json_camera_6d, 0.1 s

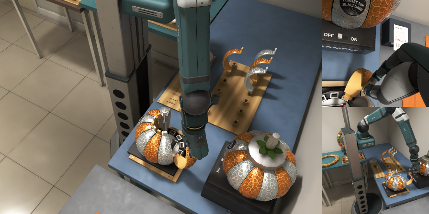R 92 126 896, -22 20 95, 34 93 -12, 0, tips 16 39 124, 16 55 125, 7 45 63. Base. Camera 978, 0 -61 -79
{"arm": {"position": [0.092, 0.126, 0.896], "rotation": [0.914, -0.298, 0.276, 0.340, 0.933, -0.119], "gripper": 0.000, "thumb": [0.016, 0.039, 0.124], "index": [0.016, 0.055, 0.125], "middle": [0.007, 0.045, 0.063]}, "base": [0.000, 0.000, 0.000]}

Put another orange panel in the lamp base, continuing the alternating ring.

{"arm": {"position": [0.092, 0.123, 0.891], "rotation": [0.914, -0.298, 0.276, 0.340, 0.933, -0.119], "gripper": 0.000, "thumb": [0.016, 0.047, 0.121], "index": [0.018, 0.046, 0.122], "middle": [0.007, 0.045, 0.063]}, "base": [0.000, 0.000, 0.000]}
